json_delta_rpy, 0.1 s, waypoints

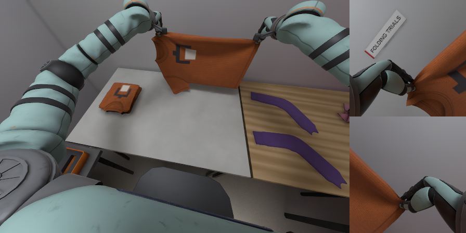R 715 -210 1144, 48 1 -88, 88 1 48, 1, tips 13 28 105, 18 42 105, 3 41 106. L 708 216 1145, 48 1 -88, -88 -1 -48, 0, tips 12 -30 105, 18 -43 106, 2 -42 106. Base. Head 12 52. Camera 115 16 1388, 52 13 -84, 21 -98 -2

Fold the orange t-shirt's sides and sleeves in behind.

{"right": {"position": {"x": 15.8, "y": 1.5, "z": 22.8}, "rotation": {"roll": -0.1, "pitch": -3.1, "yaw": 0.0}, "grip": 0.00, "thumb": {"thumb_x": 4.1, "thumb_y": 33.4, "thumb_z": -16.0}, "index": {"index_x": -2.9, "index_y": -21.7, "index_z": -10.9}, "middle": {"middle_x": 2.2, "middle_y": -11.2, "middle_z": -7.0}}, "left": {"position": {"x": 15.4, "y": 1.4, "z": 22.4}, "rotation": {"roll": 0.1, "pitch": -3.4, "yaw": 0.0}, "thumb": {"thumb_x": 3.9, "thumb_y": -31.9, "thumb_z": -16.5}, "index": {"index_x": -3.0, "index_y": 20.7, "index_z": -11.2}, "middle": {"middle_x": 2.5, "middle_y": 11.3, "middle_z": -6.7}}, "base": {"forward": 0.3, "left": 0.7, "turn_left": 0.0}, "head": {"pan": 0.1, "tilt": -0.1}}
